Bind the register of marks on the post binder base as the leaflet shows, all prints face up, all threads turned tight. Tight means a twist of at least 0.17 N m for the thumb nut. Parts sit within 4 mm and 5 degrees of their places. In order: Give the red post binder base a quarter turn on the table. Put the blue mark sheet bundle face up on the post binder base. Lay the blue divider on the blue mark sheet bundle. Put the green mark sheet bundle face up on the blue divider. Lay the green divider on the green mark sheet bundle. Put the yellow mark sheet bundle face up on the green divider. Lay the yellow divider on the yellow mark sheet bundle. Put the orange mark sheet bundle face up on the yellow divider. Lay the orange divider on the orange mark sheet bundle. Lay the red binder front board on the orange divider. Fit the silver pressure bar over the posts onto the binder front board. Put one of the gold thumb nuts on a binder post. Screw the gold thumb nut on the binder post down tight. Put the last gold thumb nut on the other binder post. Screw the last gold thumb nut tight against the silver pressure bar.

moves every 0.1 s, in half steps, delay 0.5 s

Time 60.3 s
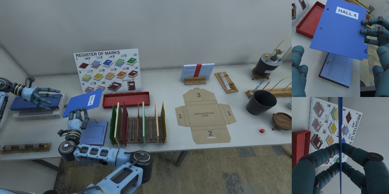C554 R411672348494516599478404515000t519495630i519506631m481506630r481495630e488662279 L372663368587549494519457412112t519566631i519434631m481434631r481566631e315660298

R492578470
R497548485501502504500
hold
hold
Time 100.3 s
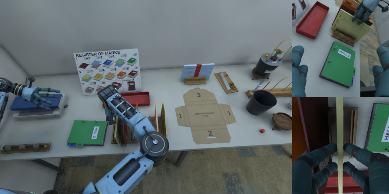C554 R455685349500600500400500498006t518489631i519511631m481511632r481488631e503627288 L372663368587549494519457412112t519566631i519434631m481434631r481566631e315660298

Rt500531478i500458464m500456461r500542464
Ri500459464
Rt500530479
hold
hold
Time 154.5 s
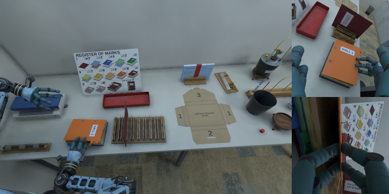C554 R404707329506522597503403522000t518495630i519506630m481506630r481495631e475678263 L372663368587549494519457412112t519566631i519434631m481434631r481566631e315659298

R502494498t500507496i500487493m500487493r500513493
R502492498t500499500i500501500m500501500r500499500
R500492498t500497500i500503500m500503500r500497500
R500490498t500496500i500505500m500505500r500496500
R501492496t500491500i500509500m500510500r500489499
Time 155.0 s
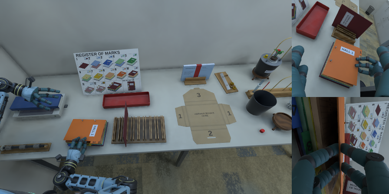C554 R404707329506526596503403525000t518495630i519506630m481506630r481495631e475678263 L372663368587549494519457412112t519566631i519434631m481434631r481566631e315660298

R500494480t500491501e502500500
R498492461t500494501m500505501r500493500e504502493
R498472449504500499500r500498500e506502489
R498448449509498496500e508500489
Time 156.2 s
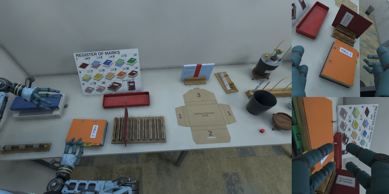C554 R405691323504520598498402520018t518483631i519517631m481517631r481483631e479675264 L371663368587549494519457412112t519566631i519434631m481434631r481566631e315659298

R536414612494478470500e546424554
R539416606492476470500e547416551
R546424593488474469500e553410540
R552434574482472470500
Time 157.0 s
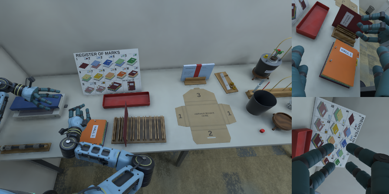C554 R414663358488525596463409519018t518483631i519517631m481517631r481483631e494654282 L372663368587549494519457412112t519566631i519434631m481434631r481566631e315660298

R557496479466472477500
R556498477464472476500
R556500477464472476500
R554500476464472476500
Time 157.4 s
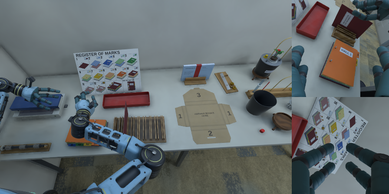C554 R423656366479540589444420523018t518483631i519517631m481517631r481483631e504640282 L372663368587549494519457412112t519566631i519434631m481434631r481566631e315660298

R556500477464472476500
R554500476464472476500
R554500476464472474500
R554500476464470474500
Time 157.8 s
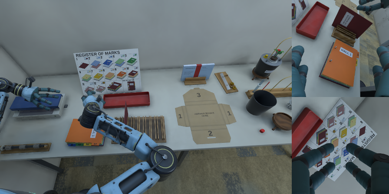C554 R432656363473559576430434526018t518483631i519517631m481517631r481483631e510630277 L372663368587549494519457412112t519566631i519434631m481434631r481566631e315660298

R554500476464470474500
R552500476464472476500
R552502476464472476500
R552502476464472474500
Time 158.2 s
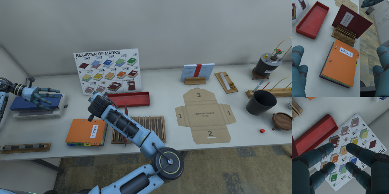C554 R441656360472576558417450525018t518483631i519517631m481517631r481483631e512625275 L372663368587549494519457412112t519566631i519434631m481434631r481566631e315660298

R554502478464472474500
R554502478464472474500
R554508478464472474500e479484534
R550520478464472474500
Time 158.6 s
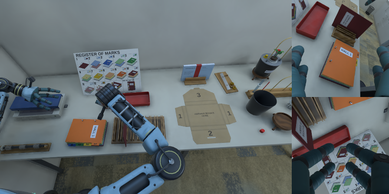C554 R451657356475589538408466519018t518483631i519517631m481517631r481483631e512622277 L372663368587549494519457412112t519566631i519434631m481434631r481566631e315660298

R539550481474480478500
R525576487483486484500
R512568492
R505542495
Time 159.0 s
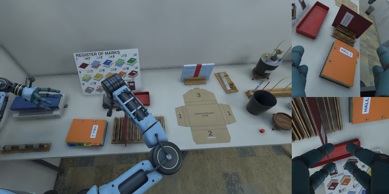C554 R460657352484597517402482509018t518483631i519517631m481517631r481483631e510621281 L372663368587549494519457412112t519566631i519434631m481434631r481566631e315660298

hold
hold
hold
hold
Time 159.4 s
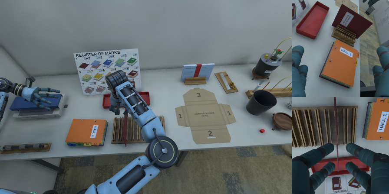C554 R466666350494600501400494499018t518483631i519517631m481517631r481483631e508622283 L372663368587549494519457412112t519566631i519434631m481434631r481566631e315660298

hold
hold
hold
hold
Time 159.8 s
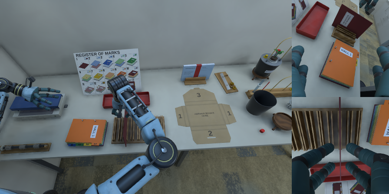C554 R467669349495600501400495498018t518483631i519517631m481517631r481483631e508623283 L372663368587549494519457412112t519566631i519434631m481434631r481566631e315660298

R498524498
R498546498
R498560498
R496558497500500498500
R496550497
R497542495
R498526498500500500500
hold
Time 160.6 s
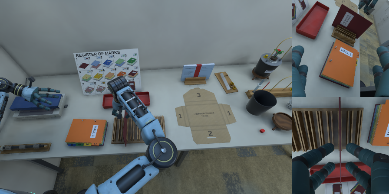C554 R466673349495600501400495498018t518483631i519517631m481517631r481483631e508625283 L372663368587549494519457412112t519566631i519434631m481434631r481566631e315660298

hold
R498500498t500505500i500496500m500495500r500504500
hold
Rt500505500m500495500
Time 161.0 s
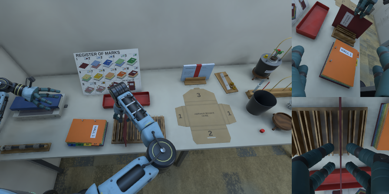C554 R466682349495600501400495498018t518483631i519517631m481517631r481483631e507627283 L372663368587549494519457412112t519566631i519434631m481434631r481566631e315660298

Rt500505500i500496501m500494500r500504501
Rt500505500i500496500m500495500r500504500
Rt500505500i500496500m500495500r500505500
Rt500505500i500495500m500495500r500505500
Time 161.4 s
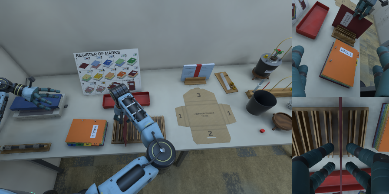C554 R466683349495600500400495498014t518485631i519515631m481515631r481484631e507627283 L372663368587549494519457412112t519566631i519434631m481434631r481566631e315660298

Rt500501500i500495500m500499500r500505500
Ri500495500r500505500
Rt500508496i500490495m500488494r500510495
Rt500521489i500473483m500470481r500527483
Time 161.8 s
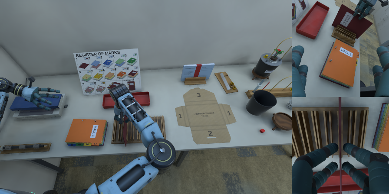C554 R466683349495600500400495498004t518491631i519511631m481509631r481489631e507627283 L372663368587549494519457412112t519566631i519434631m481434631r481566631e315660298

Rt500530480i500461467m500458465r500539467
Rt500531477i500459462m500457460r500541462
Ri500459463m500457461r500540463
Rt500530478
hold
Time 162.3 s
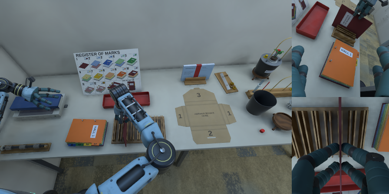C554 R466683349495600500400495498000t518493631i519507631m481508631r481493631e507627283 L372663368587549494519457412112t519566631i519434631m481434631r481566631e315660298

hold
R502464498
R504430503502500498500
R502400521515502499500e500462508
R499388543527502497500
R499384563537502498500
R497382575544502497500
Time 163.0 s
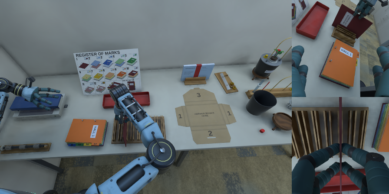C554 R466682349495600500400495498000t518495630i519506631m481506631r481494630e507627283 L372663368587549494519457412112t519566631i519434631m481434631r481566631e315660298

R498382579547502498500
R497382581550502496500
R498384579550500496500
R496386579549502498500
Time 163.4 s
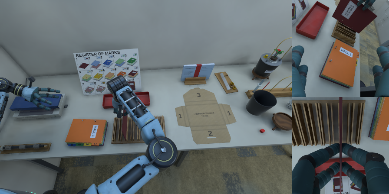C554 R466665355496599512400496498000t518495630i519507631m481506631r481494630e508621283 L372663368587549494519457412112t519566631i519434631m481434631r481566631e315660298

R486402569548506504500
R473422554545510511500
R458458526539514520500
R444490503533518529500
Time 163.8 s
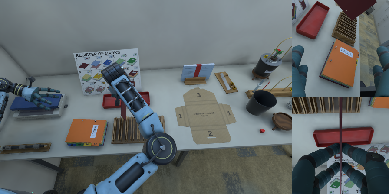C554 R466646369498593537400498498000t518495630i519507631m481506631r481494630e506617286 L372663368587549494519457412112t519566631i519434631m481434631r481566631e315660298

R435514487527520536500e517524479
R431522479524522540500
R429524479524522542500t500529479i500459462
R427526479522522541500
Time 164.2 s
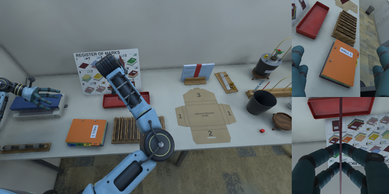C554 R462633380496581559400493502000t518495630i519507631m481506631r481494630e505615287 L372663368587549494519457412112t519566631i519434631m481434631r481566631e315660298

R427526479522520541500
R429526477522520541500
R429526477522520541500
R429526477522520543500
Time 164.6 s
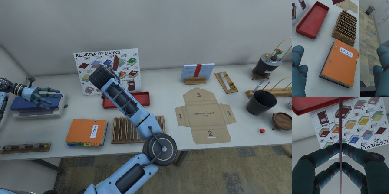C554 R452635378488569571405472512000t518495630i519506631m481506631r481494630e507619284 L372663368587549494519457412112t519566631i519434631m481434631r481566631e315660298

R429526479522522541500
R427526479522522541500
R427528477524522542500
R428532473524522542500e464564515
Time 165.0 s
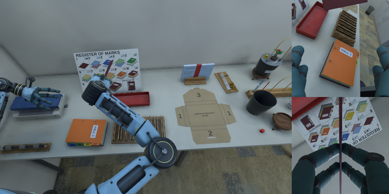C554 R440639375483557581416449518000t518495630i519506630m481506631r481494630e507625283 L372663368587549494519457412112t519566631i519434631m481434631r481566631e315660298

R432542463524522542500e460572508
R434552452522522541500
R440568436522522541500
R446584424521522539500
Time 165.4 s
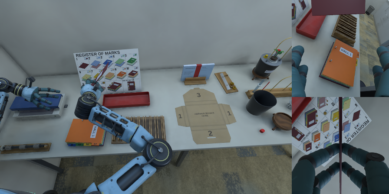C554 R428644372482543589432429520000t518495630i519506630m481506631r481494630e503634285 L372663368587549494519457412112t519566631i519434631m481434631r481566631e315660298

R455594413519520537500
R460600406518520532500e457588452
R465602403518518530500e458580448
R467604403516518530500e456574448
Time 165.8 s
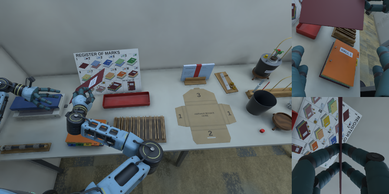C554 R418652366486528595453413518000t518495630i519506630m481506631r481494630e496647286 L372663368587549494519457412112t519566631i519434631m481434631r481566631e315660298

R467604403516518530500e452570445
R469604404514518530500e446564444
R470602406515516528500e444556445
R473600415513514525500e445548452
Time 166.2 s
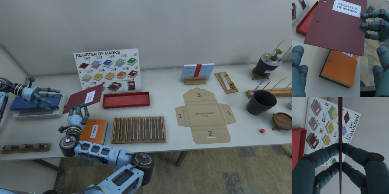C554 R411668351493517598473405514000t518495630i519506631m481506631r481494630e489662278 L372663368587549494519457412112t519566631i519434631m481434631r481566631e315660298

R479598436510510519500e450536463
R486590458506506511500t500528480i500459461r500540463
R494564478503504507500
hold
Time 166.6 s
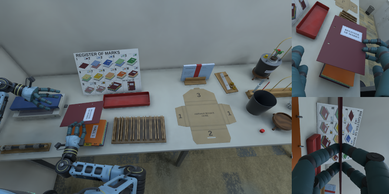C554 R407685336501508600491401508000t518495630i519506631m481506631r481494630e481673269 L372663368587549494519457412112t519566631i519434631m481434631r481566631e315660298

hold
hold
hold
hold
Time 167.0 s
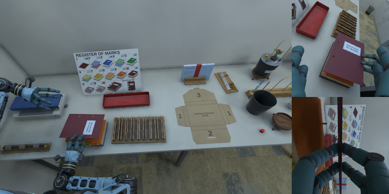C554 R404700328505504600500400504000t518495630i519506630m481506631r481494630e474678264 L371663368587549494519457412112t519566631i519434631m481434631r481566631e315660298

hold
hold
R502500500
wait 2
R502498498
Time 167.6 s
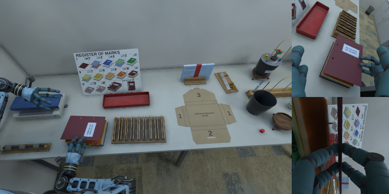C554 R404701328506504600500400504000t518495630i519506630m481506631r481494630e474678263 L372663368587549494519457412112t519566631i519434631m481434631r481566631e315660298

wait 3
R501504496500500498500
R501510494
R501514494
R501516496
R500516498
R500516498
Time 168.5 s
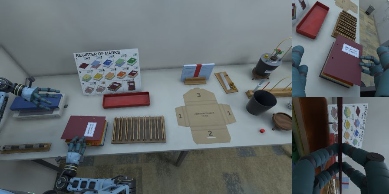C554 R404701328506504600500400504000t518495630i519506630m481506631r481494630e474678263 L372663368587549494519457412112t519566631i519434631m481434631r481566631e315660298

R500514498
R500512498498498500500
R500506498488500500500
R500500498477500501500
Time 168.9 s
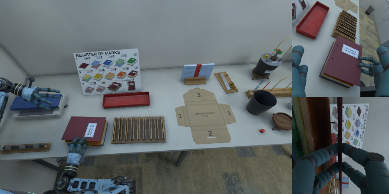C554 R404704327506504600499400504000t518495630i519506630m481506631r481494630e473678263 L372663368587549494519457412112t519566631i519434631m481434631r481566631e315660298

R500494498467500501500t500528481i500459460m500458462r500540462
R500492498465500503500
hold
R500496498485500501500
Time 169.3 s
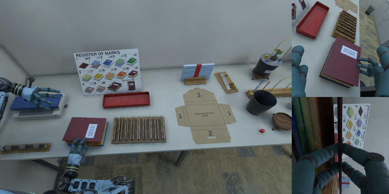C554 R404706327505505600499400505000t518495630i519506630m481506631r481494630e473679262 L371663368587549494519457412112t519566631i519434631m481434631r481566631e315660298

hold
hold
hold
hold
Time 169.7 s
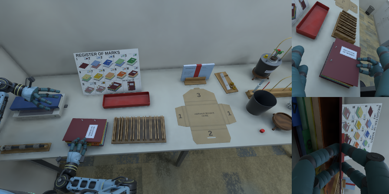C554 R404706327505522597500402522000t518495630i519506630m481506631r481494630e475678262 L371663368587549494519457412112t519566631i519434631m481434631r481566631e315660298

R501498496t500515492i500475484m500475485r500525484 L504502493496494501500t500495500i500505500m500505500r500495500
R501496496t500499500i500500501m500500499r500499500 L504506489489488504500
R500494498t500498500i500502500m500502500r500498500e502496509 L505510485485484505500t500495500i500505500m500505500r500495500
R500492498t500497500i500504500m500504500r500497500 L506510483483482505500t500495500i500505500m500505500r500495500
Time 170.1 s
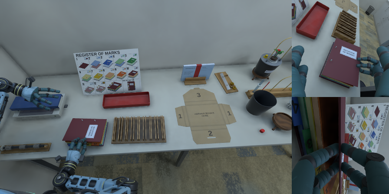C554 R404706327505525597500403525000t518494630i519506630m481506631r481494630e475678262 L372663368587549494519457412112t519566631i519434631m481434631r481566631e315660298

R500490498t500492500i500509500m500510500r500492500 L508512481483482505500t500495500i500505500m500505500r500495500
R501492494t500490500i500511500m500510500r500491500 L508510483483482505500t500495500i500504500m500504500r500495500
R500492480t500493500i500507500m500507500r500493500 L508512483483482505500t500496500i500504500m500504500r500496500
R498492461i500503500 L508512483481482504500t500496500i500504500m500504500r500496500
R498476451r500499499 L508512483483480505500t500496500i500504500m500504500r500496500e502518482
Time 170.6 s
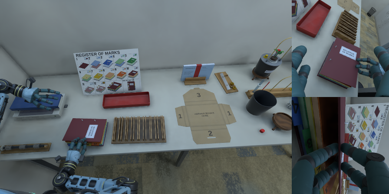C554 R404705327505525597500403526001t518491631i519508631m481508631r481491631e475678262 L372664366586550497525452416105t519561631i519439631m481439631r481561631e314662296

R498454451t500501500 L508510483483480505500t500496500i500504500m500504500r500496500e504518482
R499424465r500501500 L508510483483482505500t500496500i500504500m500504500r500496500
R500400482500500500500e506496509 L508512483481482504500t500496500i500504500m500504500r500496500
R506388499495496497500e510490520 L508512483483482505500t500496500i500504500m500504500r500496500
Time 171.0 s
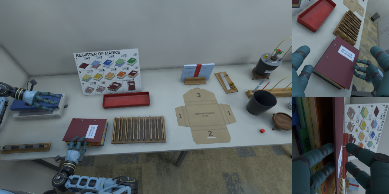C554 R404704326505526596500403526019t518482631i519517631m481517631r481482631e476678262 L373667364585553501535445424094t519555631i519444631m481444631r481555631e313664293

R514394511489492496500t500499500e517484526 L508512483483482505500t500495500i500504500m500504500r500496500
R526426522477486491500 L508512483483480505500t500495500i500504500m500504500r500496500
R535464530468482487500i500501500m500501500r500499500 L508510483483480505500t500495500i500504500m500504500r500496500
R540492533462478484500 L508510483483482505500t500495500i500504500m500504500r500496500
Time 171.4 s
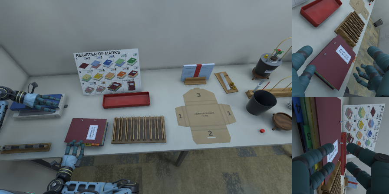C554 R404696319505526596500403526018t518483631i519517631m481517631r481482631e477678260 L374668362584555504544438434085t519550631i519449631m481449631r481551631e314667290

R542502535461476484500t500499500 L508510483483482505500t500495500i500504500m500504500r500496500
R541506537459476483500m500501500r500499500 L508512483481482504500t500495500i500505500m500505500r500495500
R541508537458476485500t500499500i500501500m500501500r500499500 L507512485481482504500t500495500r500495500
R541510537458476485500 L505512485483482505500t500495500i500505500m500505500r500495500
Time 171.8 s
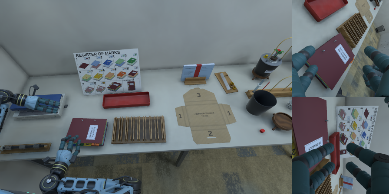C554 R406681321501534594496406534019t518482631i519517631m481517631r481483631e481675264 L375671360582557508552433446075t519544631i519453631m481453631r481547631e313669287

R541510537458474485500t500499500i500501500m500501500r500499500e540450533 L505512485483480505500t500495500i500505500m500505500r500495500
R541508537458474485500e533450536 L506510483483480505500t500495500i500505500m500505500r500495500
R541508537456476485500t500499500i500501500m500501500r500499500e527452536 L508510483483480505500t500495500i500505500m500505500r500495500
R543508540456476485500 L508510483483482505500t500495500i500505500m500505500r500495500
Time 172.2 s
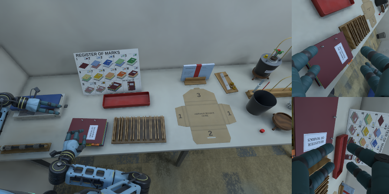C554 R413682327494555584481417553021t518481631i519518631m481518631r481482631e490668267 L376673357579560510559430459064t519538631i519457631m481458631r481542631e313671284

R541510539456476485500t500499500i500501500m500501500r500499500 L508510483483482505500t500495500i500505500m500505500r500495500
R541510539456476485500i500501500 L506512483481482504500t500495500i500505500m500505500r500495500
R539510539456476485500t500499500i500501500m500501500r500499500 L506512483481482504500t500495500i500505500m500505500r500495500
R539510539457476483500i500501500m500501500 L505512485481482504500t500495500i500505500m500505500r500495500
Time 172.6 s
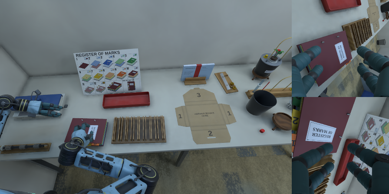C554 R419685333489573567465434566022t518480631i519519631m481519631r481481631e496661272 L377675355576563513564428473054t519532631i519463631m481463631r481537631e313672282

R539510539458474485500t500499500i500501500m500501500r500499500 L507512485483482505500t500494500i500505500m500505500r500495500
R539508539458474485500i500501500m500501500 L507510485483482505500t500494500i500506500m500506500r500494500e511508494
R539508539458474485500t500499500i500501500m500501500r500499500 L506510483483482505500t500494500i500506500m500506500r500494500e512510492
R539510539459476483500 L506512483483480505500t500494500i500506500m500506500r500494500
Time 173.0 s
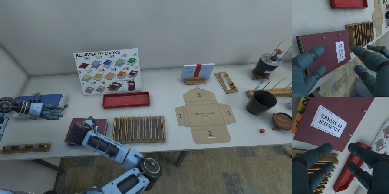C554 R426687340489588546451455574024t518479631i519520631m481520631r481480631e496655279 L378677353574566514568428488042t519527631i519468631m481468631r481532631e313673280

R537510536461478484500 L505512485483482505500t500494500i500506500m500506500r500494500
R525506526472484488500 L504508489487486503500t500494500i500506500m500506500r500494500
R514502511 Lt500494500i500506500m500506500r500494500
L501500494498498502500t500494500i500506500m500506500r500494500
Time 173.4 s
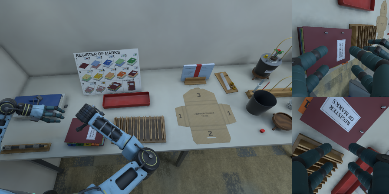C554 R432689346493597522437478574026t518479631i519521631m481521631r481479631e492651286 L379679351570570514570429502030t519520631i519474631m481474631r481526631e315674279

L501498496t500494500i500506500m500506500r500494500
R500500498 Lt500494500i500506500m500506500r500494500
R500500500500500500500 Li500506500m500506500r500494500
Li500506500m500506500r500494500
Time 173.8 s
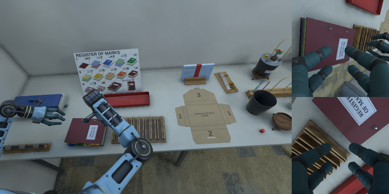C554 R438691352499600501427499569027t518478631i519522631m481522631r481478631e487648293 L380681349568572515571431515016t519513631i519480631m481480631r481519631e315675278

Li500506500m500506500r500494500
Li500506500m500506500r500494500
Lt500496498i500506497m500505497r500495497 B500499501
Lt500494497i500510496m500509496r500492496 B499496502
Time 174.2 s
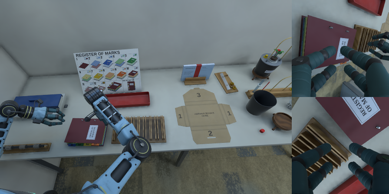C554 R438691352500600500427500568027t518478631i519522631m481522631r481478631e487648293 L380681348567573514571431516002t519505631i519487631m481487631r481512631e315675278

Lt500497498i500505497m500504498r500496498 B498491504
Lt500497498i500506497m500504498r500495498 B497486506
B496482509
Li500505498r500496498 B495477511
